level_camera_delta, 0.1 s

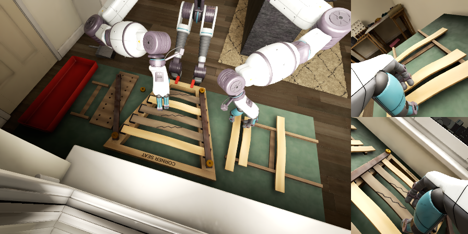R -33 662 448, 0 100 -1, 0 -1 -100, 41, tips 21 27 153, 34 88 155, 9 89 155. L 335 727 379, 0 100 0, -95 0 30, 42, tips 21 -27 154, 34 -89 154, 9 -89 154. Base. Camera 789, 3 88 48, 100 -3 0

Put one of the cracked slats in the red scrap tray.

R526504478500519501499t500500500i500499500m500500500 L500500500500500500499t500500500i500500500m500499500 B500500500
